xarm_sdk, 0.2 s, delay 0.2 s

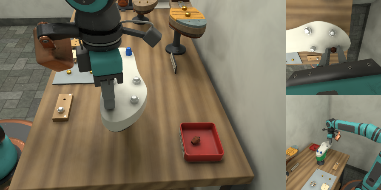R 522 -167 944, 0 -1 -100, 18 -98 1, 24. Camera 561 -528 1263, 6 75 -66, 100 -7 1
arm.set_servo_cartesian([521.7, -167.0, 944.1, 179.6, 0.1, 10.3])
arm.set_gripper_position(183)

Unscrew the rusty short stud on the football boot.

arm.set_servo_cartesian([521.4, -166.8, 944.9, 179.6, 0.2, 10.2])
arm.set_gripper_position(0)
